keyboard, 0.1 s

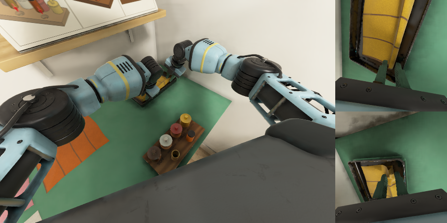R 12 443 575, -29 93 24, 74 38 -56, 20. L -122 439 419, -29 93 24, 72 37 -58, 20. Base. Head -19 54. Camera 482, 0 81 58, 100 0 0

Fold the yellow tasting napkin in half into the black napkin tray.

R> d2 r8 s2 L> d2 r8 s2
